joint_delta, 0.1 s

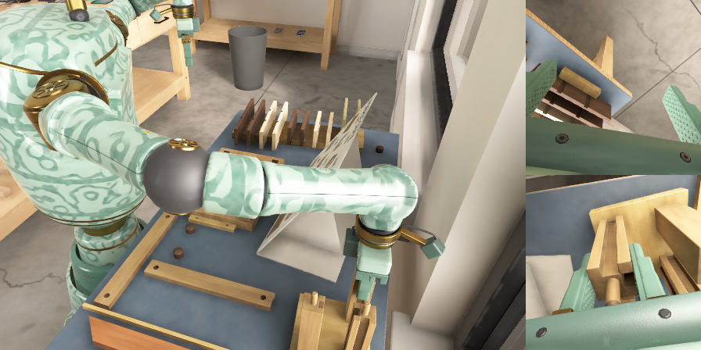R joints 110 57 -116 62 -104 92 0, 554 -504 129, 0 0 -100, -41 -91 0, 33. L joints 58 87 -24 140 160 -137 106, 295 347 259, 0 0 -100, 0 100 0, 110. Torso joints 292. Base. Camera 297 -881 682, 16 78 -60, 98 -19 0

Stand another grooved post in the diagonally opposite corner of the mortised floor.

R501500500500500501495467
